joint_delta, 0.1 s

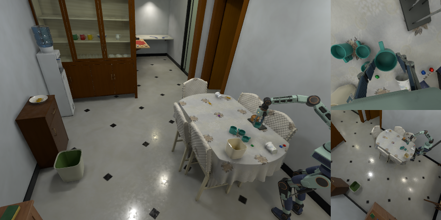R joints 3 58 46 69 -40 68 61, 611 224 930, 0 1 -100, -31 -95 -1, 71. Torso joints 366. Base. Camera -237 1845 2031, 73 -41 -55, -45 -89 6

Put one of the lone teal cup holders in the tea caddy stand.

R535470478489544520578492 B500500500
